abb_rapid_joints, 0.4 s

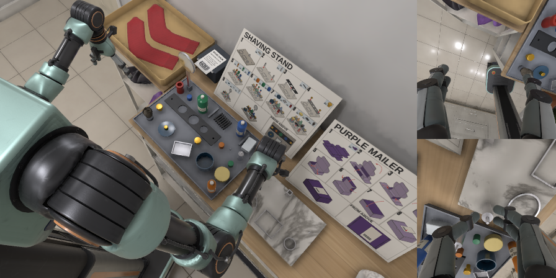R joints -2 25 82 26 -81 167, 400 -407 68, 0 0 -100, -99 -17 0, 23, tips 0 -21 145, 12 20 146, -12 19 146. L joints 14 -1 92 -1 -106 90, 491 231 189, 0 0 -100, 0 -100 0, 126, tips 0 75 145, 12 -74 147, -12 -74 147. Torso joints 918. Base. Camera 62 -400 1032, 36 20 -91, 47 -88 0
T_ROB_R: MoveAbsJ [-1.5,25.5,82.0,25.9,-81.4,166.6], vmax, fine, tool0;
T_ROB_R: g_MoveTo 23.3;
T_ROB_R: Set_thumb [0.0,-20.8,145.1];
T_ROB_R: Set_index [11.5,19.7,146.1];
T_ROB_R: Set_middle [-11.5,19.4,146.3];
T_ROB_L: MoveAbsJ [14.3,-1.1,92.0,-1.1,-106.3,90.0], vmax, fine, tool0;
T_ROB_L: g_MoveTo 126.1;
T_ROB_L: Set_thumb [0.0,75.2,145.4];
T_ROB_L: Set_index [11.5,-74.1,146.5];
T_ROB_L: Set_middle [-11.5,-74.1,146.5];
Set_torso [918.2];
Set_base [0.0,0.0,0.0];

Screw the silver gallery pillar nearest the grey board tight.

T_ROB_R: MoveAbsJ [-1.7,25.3,82.2,25.6,-81.6,122.9], vmax, fine, tool0;
T_ROB_R: g_MoveTo 24.2;
T_ROB_R: Set_thumb [0.0,-21.9,145.0];
T_ROB_R: Set_index [11.5,20.8,146.1];
T_ROB_R: Set_middle [-11.5,20.0,146.3];
Set_base [0.0,0.2,0.0];
